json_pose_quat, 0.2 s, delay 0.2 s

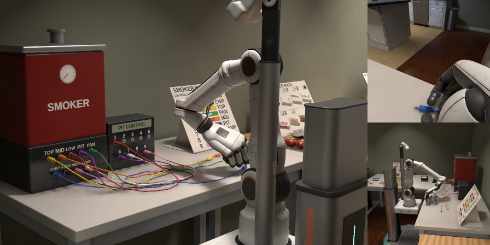R 356 -233 23, 10 -52 -85, -98 -18 0, 6, tips 24 47 155, 25 87 157, 9 62 105, -14 57 94, -31 55 84. Base. Camera -844 1197 522, 71 -68 -18, -69 -72 0
{"arm": {"position": [0.356, -0.233, 0.023], "rotation": [0.174, 0.740, -0.615, 0.211], "gripper": 0.006, "thumb": [0.024, 0.047, 0.155], "index": [0.025, 0.087, 0.157], "middle": [0.009, 0.062, 0.105], "ring": [-0.014, 0.057, 0.094], "little": [-0.031, 0.055, 0.084]}, "base": [0.000, 0.000, 0.000]}

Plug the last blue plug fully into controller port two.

{"arm": {"position": [0.355, -0.233, 0.021], "rotation": [0.174, 0.743, -0.612, 0.211], "thumb": [0.025, 0.046, 0.155], "little": [-0.030, 0.055, 0.084]}}
